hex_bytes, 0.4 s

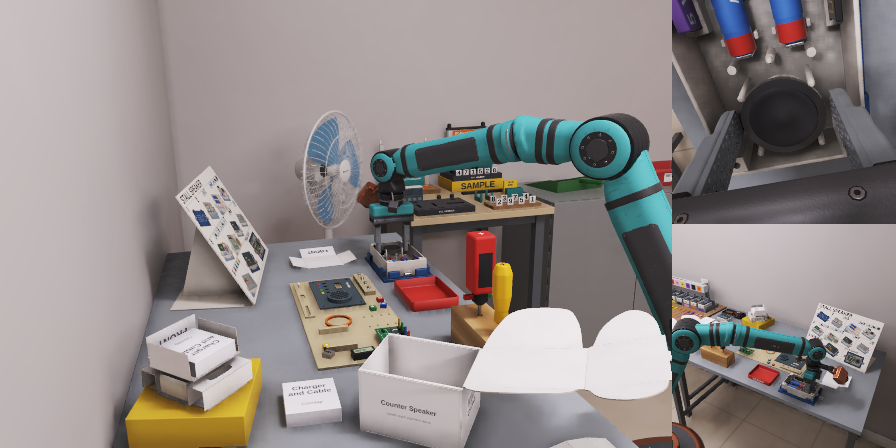R 134 470 1500, 0 100 0, -98 0 -20, 64. Camera 515, -1 26 97, 100 4 0

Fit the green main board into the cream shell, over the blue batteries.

81680561E8008008006A6
